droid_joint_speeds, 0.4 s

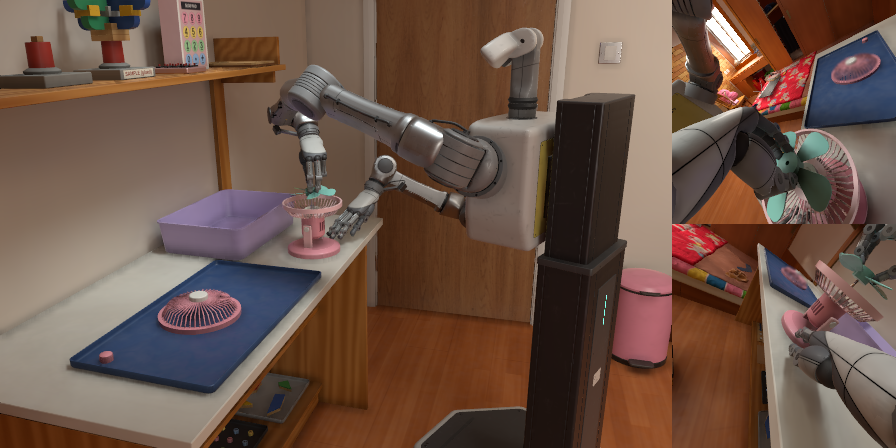R joints 37 22 -19 89 -114 88 133, 574 -41 0, 1 5 -100, 10 99 5, 39, tips 30 105 101, 29 155 104, 5 166 110, -19 157 105. L joints 109 33 -118 58 -46 112 1, 607 139 195, -6 3 -100, 86 -51 -7, 27, tips 15 -27 134, 26 -70 135, 7 -70 135, -11 -46 60. Torso joints 614. Base. Camera -539 1296 594, 64 -70 -30, -74 -67 -3

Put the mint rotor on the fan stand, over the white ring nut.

[0.00, 0.00, 0.00, 0.00, 0.00, 0.00, 0.00, 0.77, 0.000, 0.000, 0.000, 0.000, 0.000, 0.000, 0.000, 0.000, 0.000, 0.000, 0.000, 0.000, -0.02, -0.01, 0.00, 0.01, -0.01, -0.02, 0.01, 0.88, 0.000, 0.000, 0.000, 0.000, 0.000, 0.000, 0.000, 0.000, 0.000, 0.000, 0.000, 0.000, 0.000, 0.000, 0.000, 0.000]
